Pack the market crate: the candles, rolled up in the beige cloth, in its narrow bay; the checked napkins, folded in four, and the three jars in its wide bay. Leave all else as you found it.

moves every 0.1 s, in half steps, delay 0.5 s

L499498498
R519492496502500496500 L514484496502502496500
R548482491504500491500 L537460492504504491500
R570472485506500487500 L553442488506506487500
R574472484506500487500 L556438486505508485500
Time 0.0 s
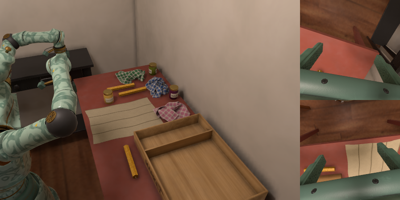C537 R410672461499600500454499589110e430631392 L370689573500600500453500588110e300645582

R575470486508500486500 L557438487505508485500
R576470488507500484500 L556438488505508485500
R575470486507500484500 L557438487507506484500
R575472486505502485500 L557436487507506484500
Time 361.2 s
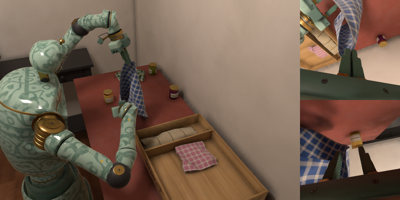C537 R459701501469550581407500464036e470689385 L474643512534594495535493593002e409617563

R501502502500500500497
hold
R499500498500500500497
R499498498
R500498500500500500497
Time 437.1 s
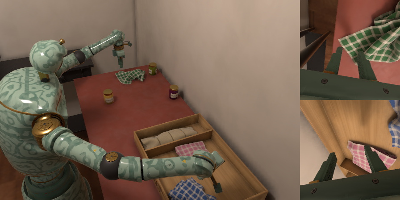C537 R563703407540574555426561472059e469666378 L447714632500600500535500406033e384682605

R424428533495498526500 L498556501500514500500
R412432544497496530500 L498546501500510500500
R406436550498496532500 L500534500
R423452543497496527500 L500518500
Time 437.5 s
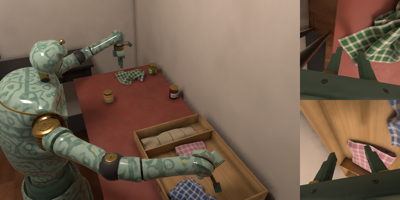C537 R562701408538575555425560471059e469665378 L447715632500600500534500406033e384683605

R459474521
R490494506 L499502498
R498500501
L499502498500500500497
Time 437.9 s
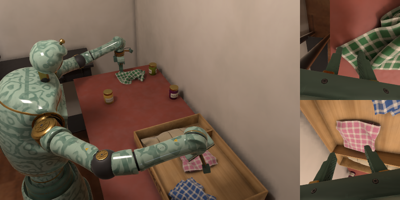C537 R544686417521583552415542468059e464656372 L447727633500600499526499403033e384690603

L499502498499500498509
hold
L498502501
hold
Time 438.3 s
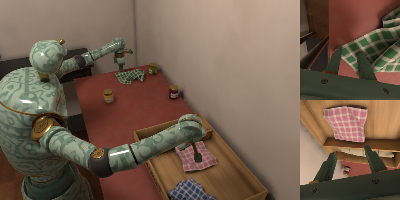C537 R539683420515584552413536467059e463654372 L447727633500600500526500403033e383690603

hold
R467500524502500508500 L499502498500500500497
R434500550505498516500
R417498560507498519500 L499502498500500500497
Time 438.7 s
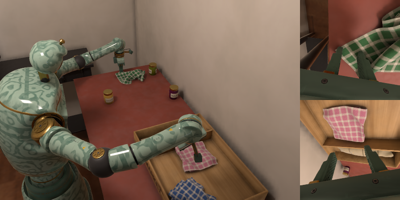C537 R539683420515584552413536467059e463654372 L447727633500600500525500403032e383690603

R417498560508498521500e486500480 L500502496
R417500560506498522500 L500502496498500501497
R415500561506496522500 L500502496
R414500559506496522500 L501502497500500500497
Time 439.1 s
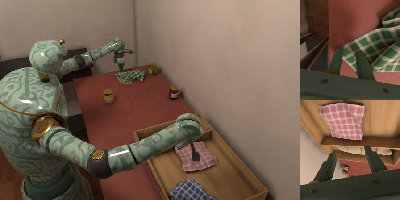C537 R533683425510584553411532467059e462655370 L447727633500600500525500403029e383690603

R417500560508498521500 L500502496
R419498559508498521500 L500502496500498500497
R417500560506496522500
R415500561506496522500 L501502497498500501497
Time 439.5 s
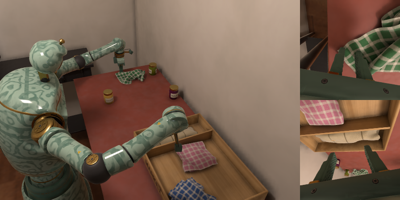C537 R516683437497582557408520466059e459655367 L447727632500600500525500403023e383690603

R421498555507498519500 L501502497
R448498535505498513500 L501502497499500498497
hold
R497498502 L499502498500500500497
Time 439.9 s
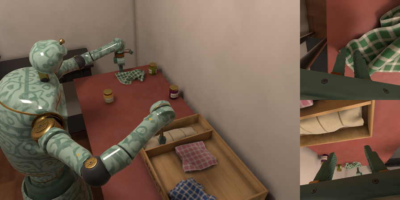C537 R499683450484578560407508465059e459657366 L447727632500600500526500403017e383690603

R498498501501500502500
L499502498500500500497
hold
R500500500
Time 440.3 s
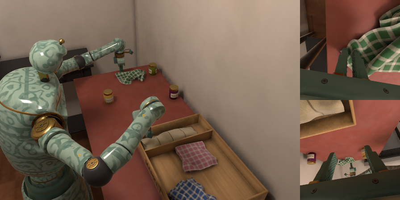C537 R489683457476575562407500464059e460658367 L447727632500600500526500403011e383690603

hold
hold
hold
hold
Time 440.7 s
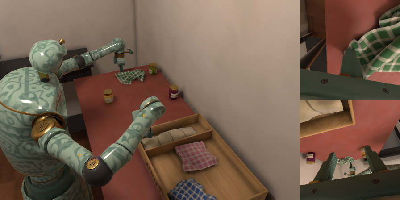C537 R489683458476574562407500464059e460658367 L447727631500600500526500403000e383690603

L499502498498500501540
L499502498498500501540
L499502498500500500529
L498502501
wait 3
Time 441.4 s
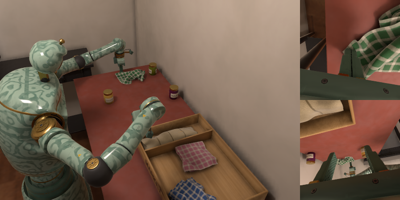C537 R489683458476574562407500464059e460658367 L447727631500600500526500403031e383690603

hold
L500504500
hold
hold
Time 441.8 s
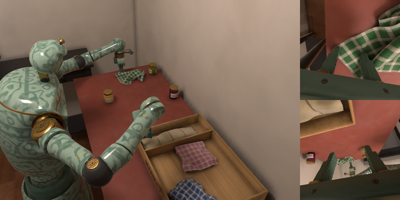C537 R489683457476574562407500464059e460658367 L447727631500600500526500403044e383690603

hold
L497504499500500500497
hold
L499504498497500499497
hold
L500504500500500500497
hold
L499504498498500501497
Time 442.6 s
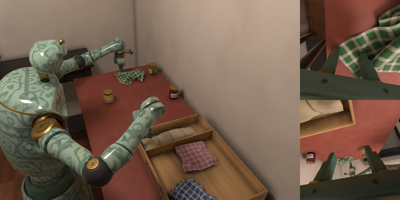C537 R489683458476574562407500464059e460658367 L447727631500600501526501403041e383691603

hold
L499504498500500500497
hold
L499504498497500499497
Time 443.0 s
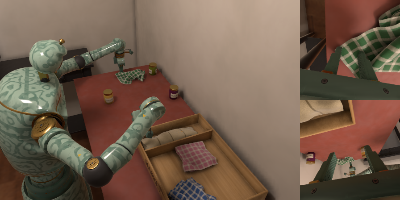C537 R489683457476574562407500464059e460658367 L447727631500600501526501403035e383691603

hold
L498504501500500500497
hold
L499504498500500500497
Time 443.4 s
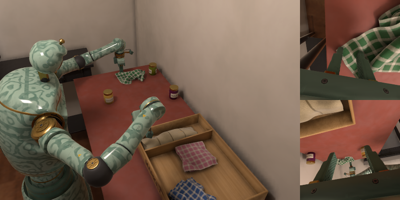C537 R489683458476574562407500464059e460658367 L447727631500600501525501403029e383691603

hold
L499504498498500501497
hold
L499504498500500500497
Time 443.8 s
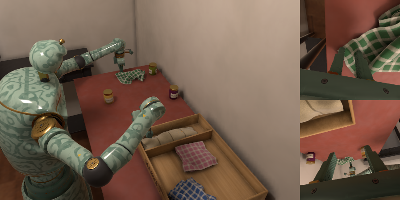C537 R489683457476574562407500464059e460658367 L447727631500600500525500403024e383690603

hold
L499504498497500499497
hold
L498504501500500500497
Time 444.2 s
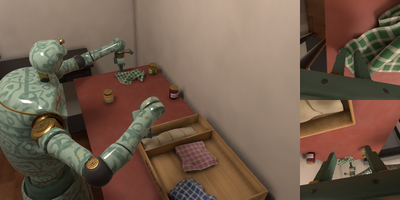C537 R489683458476574562407500464059e460658367 L447727631500600500525500403018e383690603

hold
L499504498500498500497
hold
L500504500498500501497
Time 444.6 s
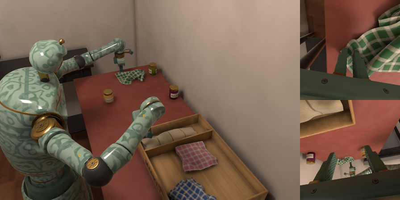C537 R489683458476574562407500464059e460658367 L447727631500600500525500403013e383690603

hold
hold
hold
hold
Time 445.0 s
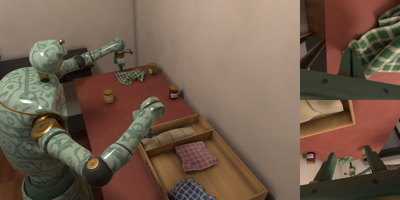C537 R489683458476574562407500464059e460658367 L447727631500600500526500403002e383691603

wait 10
L497502499500500500540
L497502499500500500540
L500502500500500500540
hold
hold
hold
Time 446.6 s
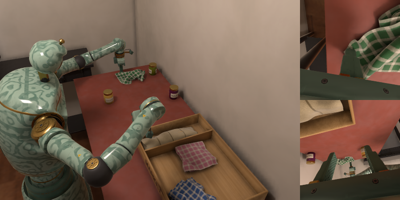C537 R489683457476574562407500464059e460658367 L447727631500600500526500403000e383690603

hold
L499488503500484500500
L500478504500468500500
L501480506500462500500
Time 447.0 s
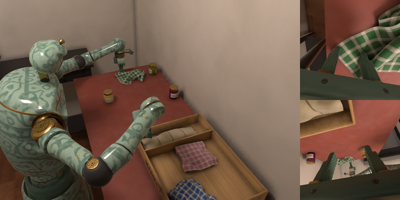C537 R489683458476574562407500464059e460658367 L447727631500600500526500403042e383690603

L502490503500462500500
L503496505499462498500
L503498505499462498500
L500498504500462500500
L502498503500460500500
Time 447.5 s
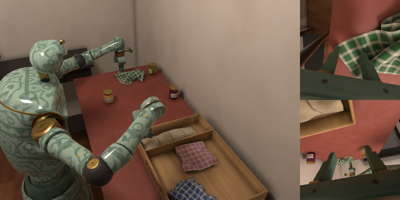C537 R489683458476574562407500464059e460658367 L447725632500600500539500408042e384689603

L502498503500460500500
L502498503500462500500
L500498504500462500500
L501498506500464500500
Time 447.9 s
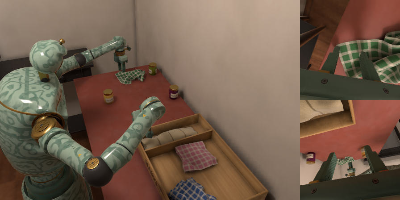C537 R489683458476574562407500464059e460658367 L448724633500600500563499422042e384687604

L502504503500478500500
L500512500
hold
hold
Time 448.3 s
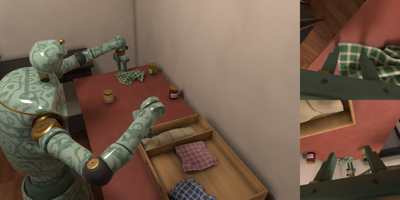C537 R489683458476574562407500464059e460658367 L449724634500600500582500443042e385686604

hold
hold
L500508500
L502514499
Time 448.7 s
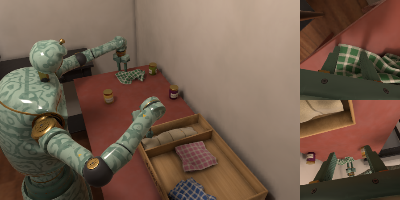C537 R489683458476574562407500464059e460658367 L449726635500600500589500455042e385686603

L501512497
hold
hold
hold
L500502500500500500497
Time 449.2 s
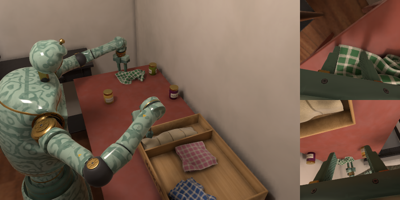C537 R489683458476574562407500464059e460658367 L449727635500600500589500454042e385686603

L502502499
L502502499500500500497
L503502498
L503502498500500500497
hold
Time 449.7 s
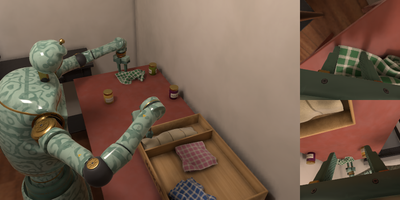C537 R489683458476574562407500464059e460658367 L449727634500600500589500454039e385687603

L502502496499500498497
hold
L501502497500500500497
hold
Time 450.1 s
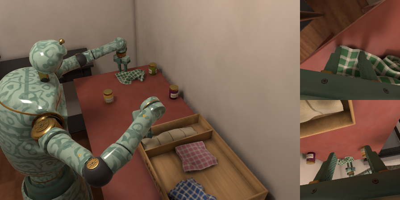C537 R489683458476574562407500464059e460658367 L450727634500600500589500454034e386687603

L500502500500500500497
hold
L500502500500500500497
L500502500500500500493
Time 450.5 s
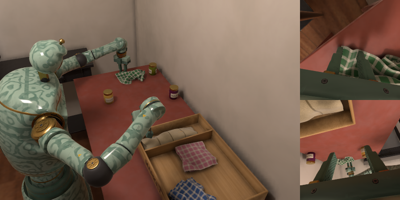C537 R489683458476574562407500464059e460658367 L450727634500600500589500454028e386687603

L499502498500500500493
L499502498500500500493
L499502498500500500494
L500502500500500500496
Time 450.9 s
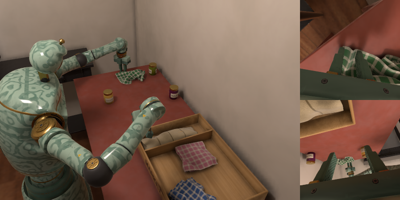C537 R489683458476574562407500464059e460658367 L450727634500600500589500454022e386687603

hold
L500502500500500500497
hold
hold
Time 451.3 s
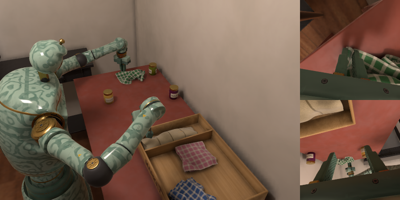C537 R489683458476574562407500464059e460658367 L450727634500600500589500454008e386687603

L499492498
L501480497
L501472497
L501470497
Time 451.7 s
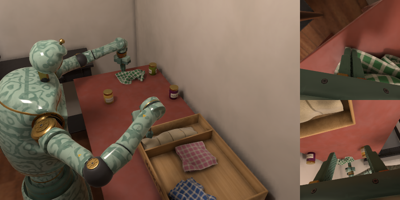C537 R489683458476574562407500464059e460658367 L450727634500600500589500454002e386687603

L501472497
L501468495499498498500
L508452486500492496500
L513434479502486492500
L516424472504484491500
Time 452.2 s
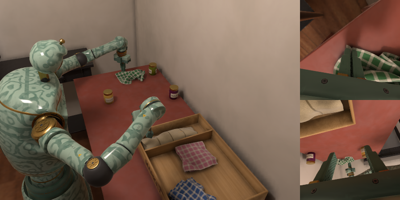C537 R489683458476574562407500464059e460658367 L450724633500600501589500454002e387685603

L516424472504484491500
L517424474503484489500
L517424474503482489500
L516422472503482489500
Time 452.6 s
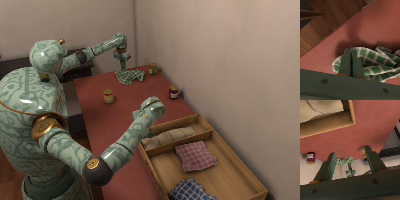C537 R489683458476574562407500464059e460658367 L451717632502600501590499456002e387682604

L518422471503482489500
L518422471505484488500
L518424471504482491500
L518432459499478491500
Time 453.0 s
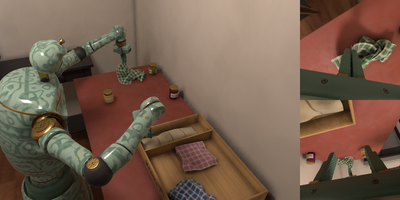C537 R489683458476574562407500464059e460658367 L455700626510599505595492468002e387673605

L518440448494472490500
L520444440493470488500
L519444438492470491500
L519444438492470491500
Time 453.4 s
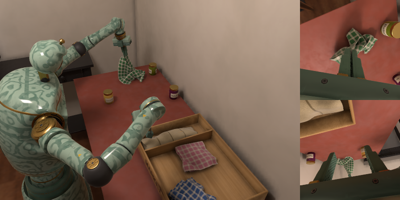C537 R489683458476574562407500464059e460658367 L459684620517598509597485480002e389664604

L522444439491470489500
L520446440491470489500
L520446440492468491500
L519444438494468490500
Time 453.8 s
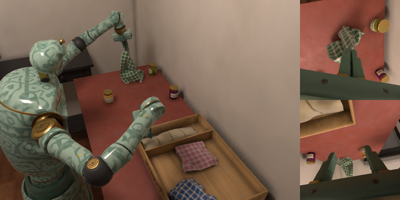C537 R489683458476574562407500464059e460658367 L463671610522597510598478500002e391656602

L519444438493470488500
L520446440491472489500
L520448440492470491500
R495502503503500501500 L517462434489468493500
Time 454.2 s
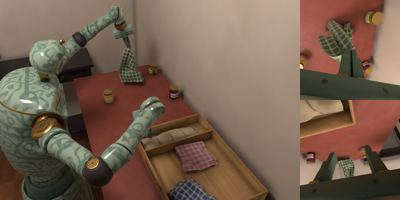C537 R489683458476574562407500464059e460658367 L467662599526596510594473520002e393649599

R492504507 L511478428485468495500
R491506508504500502500 L509488428482468497500
R492506510505500501500 L509490428482466497500e515480475
R491506508505500501500 L510490427482466497500
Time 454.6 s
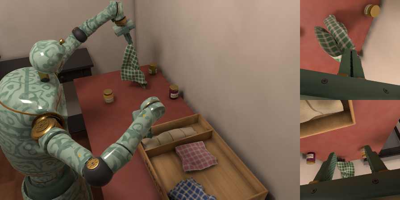C537 R489683458476574562407500464059e460658367 L472649584531594512584467544002e398637591

R491506508505500501500 L509490425482468497500
R491506508 L510488427484468496500
R491506508504500500500 L510488427484468496500
R491506508505500501500 L510488427482468497500
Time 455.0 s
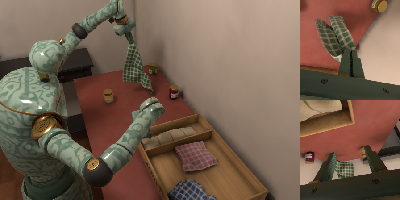C537 R487684459475573564407499464059e459659366 L475645570532594509569470566002e401630586

R491506508 L510490427481466495500
R492506510504500502500 L510488427481466495500
R492504510505500501500 L507490429482468497500
R491506508506500503500 L501492439483468498500
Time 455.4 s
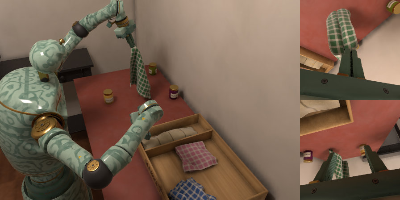C537 R486686461474571566407500464059e459660366 L477643556532595506553477582002e403627581

R489506509506500503500 L494496450486470499500
R488508512505500501500 L489498458486470499500
R490506511505500501500 L487498459484470500500
R489508509506500503500 L489498458484468500500
